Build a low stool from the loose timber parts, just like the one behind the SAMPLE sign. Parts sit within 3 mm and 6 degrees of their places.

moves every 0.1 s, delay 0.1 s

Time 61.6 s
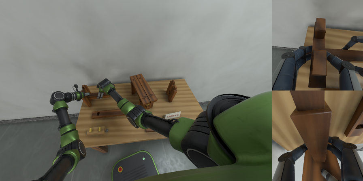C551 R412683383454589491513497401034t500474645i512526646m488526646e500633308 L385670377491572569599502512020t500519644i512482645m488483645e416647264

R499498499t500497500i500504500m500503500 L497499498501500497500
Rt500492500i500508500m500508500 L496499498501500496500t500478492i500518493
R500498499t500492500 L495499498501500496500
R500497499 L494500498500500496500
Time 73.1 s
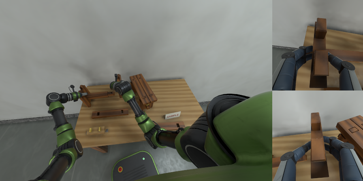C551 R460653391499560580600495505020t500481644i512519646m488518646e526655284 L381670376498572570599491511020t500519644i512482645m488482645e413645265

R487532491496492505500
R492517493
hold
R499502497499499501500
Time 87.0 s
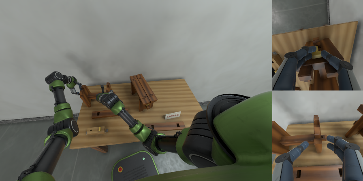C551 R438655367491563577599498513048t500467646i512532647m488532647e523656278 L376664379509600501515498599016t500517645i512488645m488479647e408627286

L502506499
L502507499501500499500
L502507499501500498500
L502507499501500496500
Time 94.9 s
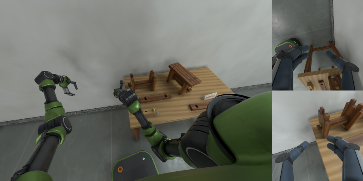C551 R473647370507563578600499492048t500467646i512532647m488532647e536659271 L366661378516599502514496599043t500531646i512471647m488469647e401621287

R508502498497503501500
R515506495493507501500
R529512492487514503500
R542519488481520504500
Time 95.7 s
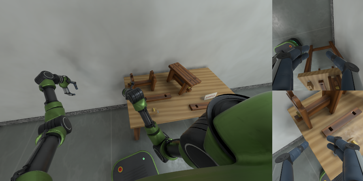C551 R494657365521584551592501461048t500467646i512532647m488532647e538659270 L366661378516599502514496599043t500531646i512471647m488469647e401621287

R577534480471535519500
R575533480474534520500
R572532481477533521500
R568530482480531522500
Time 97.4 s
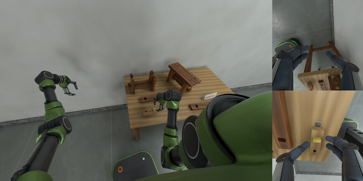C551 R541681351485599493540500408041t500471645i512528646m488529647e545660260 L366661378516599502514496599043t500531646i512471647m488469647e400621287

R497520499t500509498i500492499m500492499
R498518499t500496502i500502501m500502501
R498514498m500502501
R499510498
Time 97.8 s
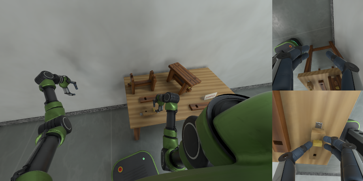C551 R540687351485599493540500408031t500476644i512524646m488524646e544660257 L366661378516599502514496599043t500531646i512471647m488469647e400621287

hold
hold
hold
hold
R500500499t500505500i500496500m500496500
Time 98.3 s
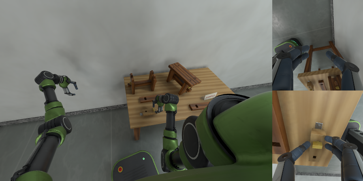C551 R539689351485599493540500408037t500472646i512526647m488526647e544660256 L366661378516599502514496599043t500531646i512471647m488469647e400621287

R500501499t500513500i500488500m500488500
Ri500488500m500488500
Rt500503499i500498499m500498499
Rt500508496i500496498m500494497
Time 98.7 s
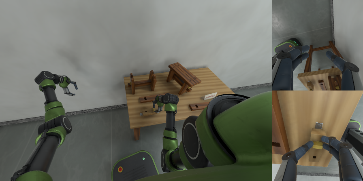C551 R539689351485599493540500408021t500480647i512516647m488520648e544660256 L366661378516599502514496599043t500531646i512471647m488469647e400621287

Rt500515493i500492496m500488495
Rt500518492i500489496m500485495
R501499499t500516493m500484495
R501496499t500516493i500495498m500483494
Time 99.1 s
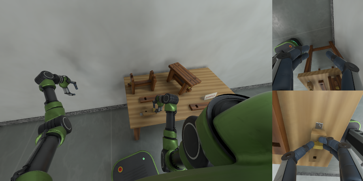C551 R539689351485599493540500408014t500483644i512508642m488521646e544660256 L366661378516599502514496599043t500531646i512471647m488469647e401621287

R501492498t500516494m500482494
R501484499
R502477500i500499500
R507470504
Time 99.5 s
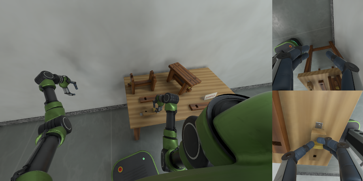C551 R539687351485599493540500408013t500483644i512506642m488521647e544660256 L366661378516599502514496599043t500531646i512471647m488469647e400621287

R515467511
R526470523t500513494m500479492
R537475536500500501500
R546480548t500509497i500497500m500491498
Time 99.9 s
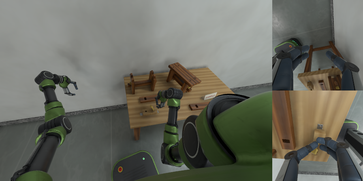C551 R544677355485599493540500408000t500495640i512505642m488507642e545660264 L366661378516599502514496599043t500531646i512471647m488469647e401621287

R551484557499499502500t500506499
R544487554t500490506i500507504m500509505
R528491537t500489506i500508504m500508504
hold
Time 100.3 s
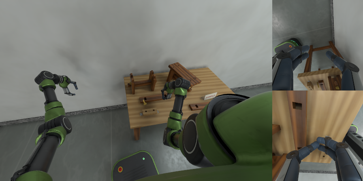C551 R558673372483598492541500409000t500493642i512508644m488508644e552657283 L366661378516599502514496599043t500531646i512471647m488469647e400621287

hold
R501498501
hold
hold
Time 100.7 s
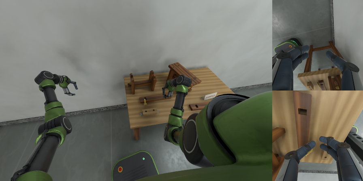C551 R561672375483598492541500409010t500486646i512513646m488513646e554655289 L366661378516599502514496599043t500531646i512471647m488469647e401621287

R497500499501497498500t500498500i500502500m500502500
R492501498503493495500t500490500i500510500m500510500
R485503497506487490500t500490500
R478505496510481486500
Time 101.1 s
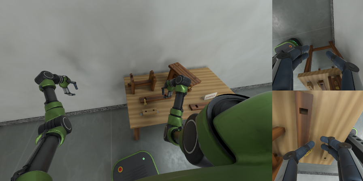C551 R559672375486599493544500410020t500481646i512518646m488518646e553655288 L366661378516599502514496599043t500531646i512471647m488469647e400621287

R470507495514474482500
R465509494517469480500
R461510493521465479500
R460511493523464480500
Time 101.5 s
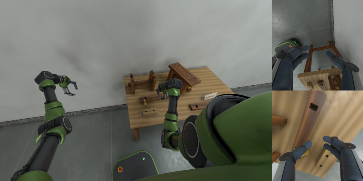C551 R551675374506600507568501426030t500476646i512523646m488523646e549657282 L366661378516599502514496599043t500531646i512471647m488469647e400621287

R461511492526464482500
R461511492527464485500
R462512492529464488500
R463512492529464491500
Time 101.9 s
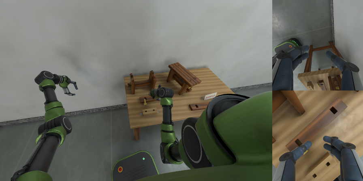C551 R538678373516591539591501459030t500476646i512523646m488523646e545660266 L366661378516599502514496599043t500531646i512471647m488469647e401621287

R465512493529465494500
R468511493529466496500
R472510494526470499500
R476508496523475500500
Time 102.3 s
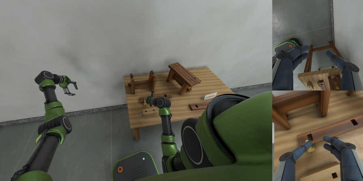C551 R527682372502573568600501496030t500476646i512523646m488523646e545659250 L366661378516599502514496599043t500531646i512471647m488469647e400621287

R482506497517481501500
R487504497512486501500
hold
R497501499504496501500
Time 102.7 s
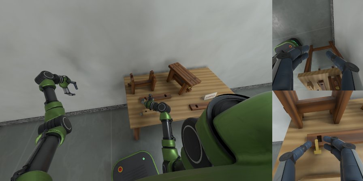C551 R520684371486559579599500517030t500476646i512523646m488523646e545658244 L366661378516599502514496599043t500531646i512471647m488469647e400621287

hold
hold
hold
hold
hold
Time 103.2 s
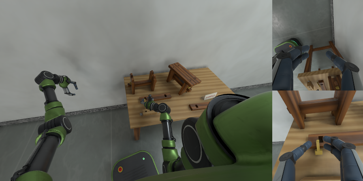C551 R520684371484557580598501519030t500476646i512523646m488523646e544658243 L366661378516599502514496599043t500531646i512471647m488469647e400621287

hold
R500503499t500501499
R500507499t500508498i500495499m500495499
R500514499499499500500t500503500i500497500m500497500
R500519500t500505499i500496499m500496499
R500521502t500513495i500489497m500489497
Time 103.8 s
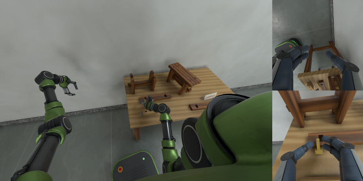C551 R520687371483558580598501520022t500480645i512520646m488520646e544658243 L366661378516599502514496599043t500531646i512471647m488469647e400621287

R500521503t500502500i500499500m500499500
R499517504t500506498i500495499m500495499
R499512505t500492503i500504502m500504502
R499507505
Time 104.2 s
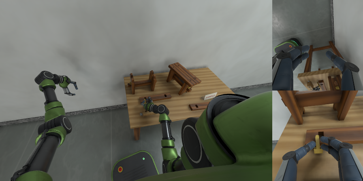C551 R519693372483558580598501520011t500487643i512515645m488515645e544659244 L366661378516599502514496599043t500531646i512471647m488469647e400621287

R499504504
Rt500498501
hold
hold
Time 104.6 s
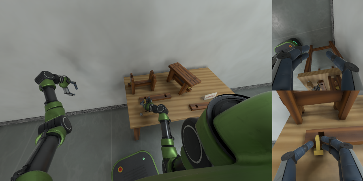C551 R519695374483558580598501520020t500480645i512518646m488518646e545659246 L366661378516599502514496599043t500531646i512471647m488469647e400621287

hold
R501499500t500504500i500496500m500496500
R502499500500501500500
Rt500505500i500495500m500496500
Rt500505500i500495500m500496500
R501500499500501501500t500505500i500495500m500496500
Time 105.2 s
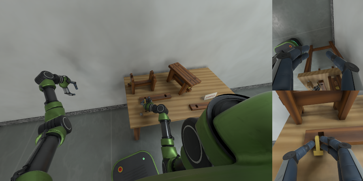C551 R519695374484558580598501519013t500484645i512514646m488514646e545659246 L366661378516599502514496599043t500531646i512471647m488469647e400621287

Rt500505500i500495500m500496500
R500499499t500501500i500499500m500499500
R500497499t500504498i500497499m500498499
R500493498499501500500t500507497i500495498m500495498
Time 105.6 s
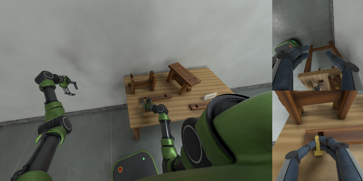C551 R519695374484558580598501519008t500487646i512512647m488512647e545659246 L366661378516599502514496599043t500531646i512471647m488469647e400621287

R501489498498502500500t500509496i500493497m500494497
R500487500493506501500t500508497
R498487503487509502500i500492497m500493498
R496488507481514503500t500508497m500493498
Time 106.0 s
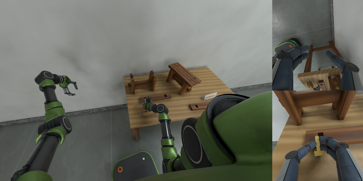C551 R519692373486560578599502516006t500489645i512511647m488512646e545659246 L366661378516599502514496599043t500531646i512471647m488469647e400621287

R495489510477517504500
R495491512474519505500
R495492512473520505500
R495494512472520505500
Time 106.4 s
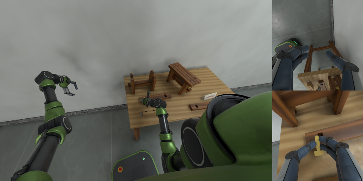C551 R518689376496579562600508496006t500489645i512511647m488512647e545660258 L366661378516599502514496599043t500531646i512471647m488469647e400621287

R495496511472520505500
R495499511472520505500
R496500511472520505500
R496502511473520505500
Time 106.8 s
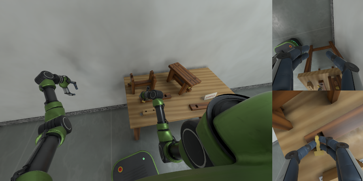C551 R517689379501592539596509475006t500489645i512511647m488512647e544659270 L366661378516599502514496599043t500531646i512471647m488469647e401621287

R496502510474520505500
R497504508477517504500
R498505506482513503500
R499506504488508502500
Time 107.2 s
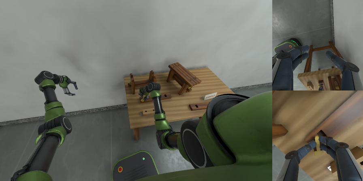C551 R515690382501599511588504454006t500489645i512511647m488512647e542657284 L366661378516599502514496599043t500531646i512471647m488469647e401621287

R499506502494505501500
hold
hold
hold
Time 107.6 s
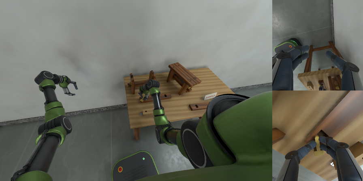C551 R515692383500600500585500447006t500489645i512511647m488512647e541655289 L366661377516599502514496599043t500531646i512471647m488469647e401621287

hold
R500501499500500499500
R500503500499501497500
R499504501499502496500
R499505501498502496500
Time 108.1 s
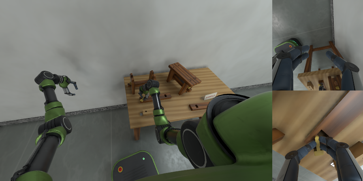C551 R515693383501600500584499446006t500489645i512511647m488512647e541655289 L366661378516599502514496599043t500531646i512471647m488469647e401621287

R499505500499502497500
hold
R500502499
hold
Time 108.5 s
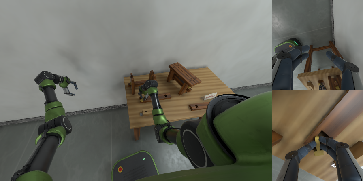C551 R514695383505600498583495445006t500489645i512511647m488512647e540655290 L366661378516599502514496599043t500531646i512471647m488469647e401621287

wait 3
Rt500504499i500496499m500496499
R500499500t500499500i500499500m500499500
Rt500498500i500501500m500502500
R500498500t500497500i500503500m500503500
R501495499t500497500i500504500m500504500
R500490499501500499500t500492500i500508500m500508500
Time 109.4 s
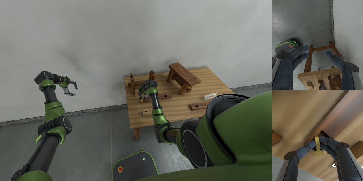C551 R514695383505600498583495445011t500486645i512513647m488514647e540655291 L366661378516599502514496599043t500531646i512471647m488469647e401621287

R499486497504499497500t500485500i500515500m500515500
R497484494507498494500t500484500i500515500m500515500
R495486491513497489500t500489500
R493488488518496484500
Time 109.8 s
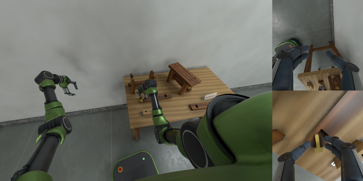C551 R514691383509600503583494445040t500471645i512527647m488528647e540655289 L366661377516599502514496599043t500531646i512471647m488469647e401621287

R491490485523495481500
R490491483525494479500
R490494483527493478500
R490497483527493478500
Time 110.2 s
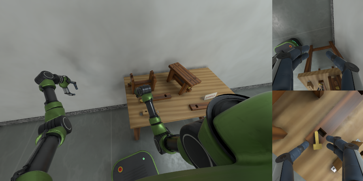C551 R511688379530590530585489448046t500468645i512530647m488531647e539659275 L366661378516599502514496599043t500531646i512471647m488469647e401621287

R491500483528493478500
R491503483528493478500
R491505483528493478500
R490506484527493478500
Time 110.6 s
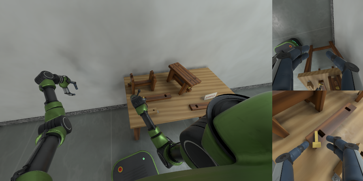C551 R509688375545571554585484450046t500468645i512530647m488531647e543660264 L366661378516599502514496599043t500531646i512471647m488469647e401621287

R490505484526493479500
R491505486525493480500
R493504488520494484500
R495503491515495488500
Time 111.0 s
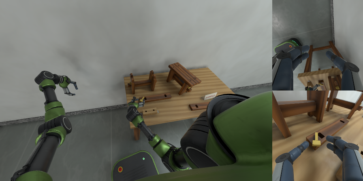C551 R506689371554542573584478450046t500468645i512530647m488531647e548660257 L366661378516599502514496599043t500531646i512471647m488469647e401621287

R497502494509497493500
hold
hold
hold
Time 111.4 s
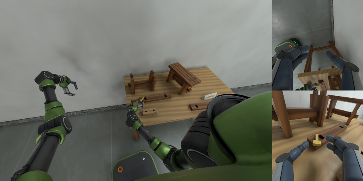C551 R505689369554530579584477451046t500468645i512530647m488531647e550660255 L366661378516599502514496599043t500531646i512471647m488469647e401621287

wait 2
R502501501t500502499i500497499m500498499
R503503503t500510498i500491498m500492498
R504506506t500502500i500497500m500498500
R506509508t500510498i500492498m500492499
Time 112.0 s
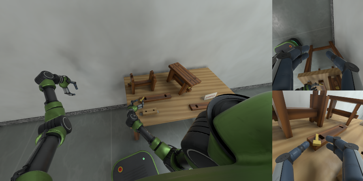C551 R505690370554529579584476451040t500471645i512528646m488529646e550660255 L366661378516599502514496599043t500531646i512471647m488469647e401621287

R507509509501501500500t500499501i500501501m500500501
R507509509
R506507508
R506505507t500498501i500502500
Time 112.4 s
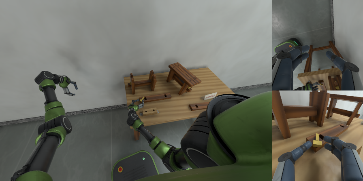C551 R507693373555529578583477450035t500474645i512525647m488526647e548660257 L366661378516599502514496599043t500531646i512471647m488469647e401621287

R505504505
R504502504
R502501502
hold
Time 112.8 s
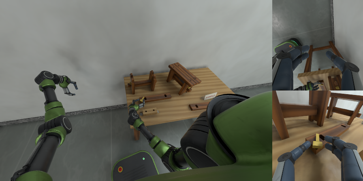C551 R508694375555529578583477450037t500473646i512526647m488526647e548660257 L366661378516599502514496599043t500531646i512471647m488469647e401621287

hold
hold
Rt500509500i500492500m500492500
R501500499t500513500i500488500m500488500
Ri500488500m500488500
